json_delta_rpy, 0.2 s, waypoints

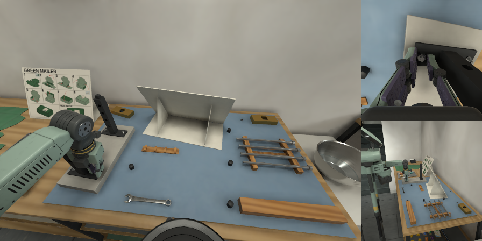R 504 339 69, 3 18 -98, -4 98 18, 17. Base. Camera 240 3 558, 75 3 -66, 3 -100 0

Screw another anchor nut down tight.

{"arm": {"position": {"x": -0.1, "y": 0.1, "z": 0.0}, "rotation": {"roll": 0.2, "pitch": 0.5, "yaw": -3.2}, "grip": 0.10}, "base": {"forward": 0.2, "left": -0.4, "turn_left": 0.0}}
